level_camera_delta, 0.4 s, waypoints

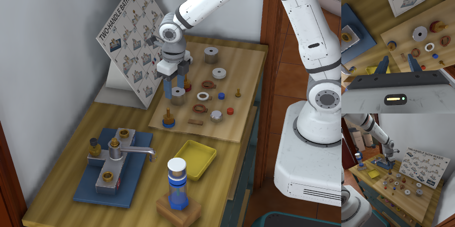R -26 1094 1382, -1 100 0, 58 1 81, 54. Camera 1230, -2 65 76, 100 3 0

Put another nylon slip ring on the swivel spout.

R577554589501501499500
